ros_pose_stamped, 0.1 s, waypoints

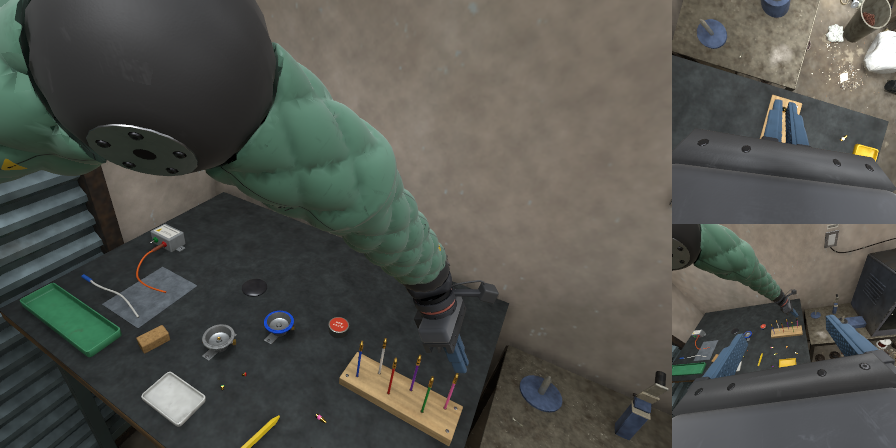R 636 -121 560, 53 78 -34, 83 -55 5, 110. L 948 258 160, 42 -27 -87, -54 -84 0, 7. Camera 648 -154 727, 12 83 -54, 99 -11 6
right_pose: {position: {x: 0.6358, y: -0.1214, z: 0.5602}, orientation: {x: -0.714, y: -0.401, z: -0.514, w: 0.255}}
right_gripper: {position: 0.1100}
left_pose: {position: {x: 0.9484, y: 0.2579, z: 0.1595}, orientation: {x: 0.927, y: -0.274, z: 0.248, w: 0.072}}
left_gripper: {position: 0.0069}

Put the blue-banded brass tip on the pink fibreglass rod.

right_pose: {position: {x: 0.6359, y: -0.1211, z: 0.5602}, orientation: {x: -0.714, y: -0.401, z: -0.514, w: 0.255}}
left_pose: {position: {x: 0.9476, y: 0.2578, z: 0.1493}, orientation: {x: 0.927, y: -0.271, z: 0.249, w: 0.072}}
left_gripper: {position: 0.0000}
